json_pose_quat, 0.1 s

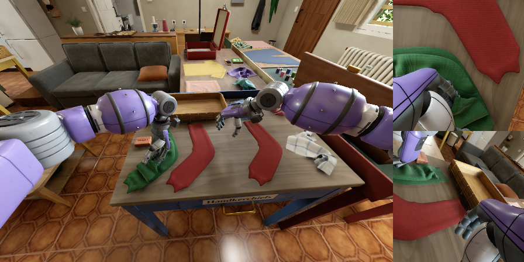R 561 -169 878, 0 0 -100, 70 71 0, 53, tips 15 13 124, 21 80 125, 4 81 125, -13 80 122. L 454 140 845, -66 59 -47, -35 31 88, 39, tips 15 -21 124, 21 -73 125, 4 -76 124, -12 -75 121. Base. Head -5 45. Camera 181 -7 1267, 70 -6 -71, -9 -100 0
{"right": {"position": [0.561, -0.169, 0.878], "rotation": [0.000, 0.381, 0.924, -0.001], "gripper": 0.053, "thumb": [0.015, 0.013, 0.124], "index": [0.021, 0.080, 0.125], "middle": [0.004, 0.081, 0.125], "ring": [-0.013, 0.080, 0.122]}, "left": {"position": [0.454, 0.140, 0.845], "rotation": [0.210, 0.353, -0.780, -0.472], "gripper": 0.039, "thumb": [0.015, -0.021, 0.124], "index": [0.021, -0.073, 0.125], "middle": [0.004, -0.076, 0.124], "ring": [-0.012, -0.075, 0.121]}, "base": [0.000, 0.000, 0.000], "head": [-0.087, 0.786]}

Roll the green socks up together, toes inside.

{"right": {"position": [0.562, -0.169, 0.877], "gripper": 0.052, "index": [0.021, 0.081, 0.126], "ring": [-0.013, 0.081, 0.122]}, "left": {"position": [0.457, 0.137, 0.848], "rotation": [0.207, 0.355, -0.786, -0.462], "gripper": 0.045, "middle": [0.004, -0.089, 0.126], "ring": [-0.012, -0.073, 0.121]}, "head": [-0.087, 0.789]}
